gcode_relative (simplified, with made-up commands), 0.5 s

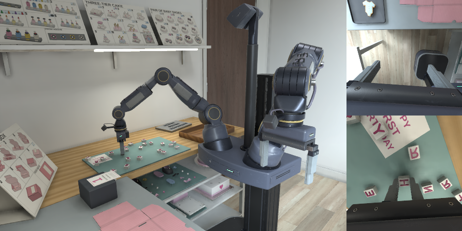R 500 -455 835, 0 0 -100, -34 -94 0, 25. L 422 463 1051, 0 0 -100, 0 -100 0, 110. Base. Camera 966 772 1339, -54 -81 -23, -82 56 -4

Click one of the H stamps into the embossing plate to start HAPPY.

T1 G91 G1 X-66.6 Y-40.7 Z42.3 A-0.1 B-0.1 C3.9 S0.0
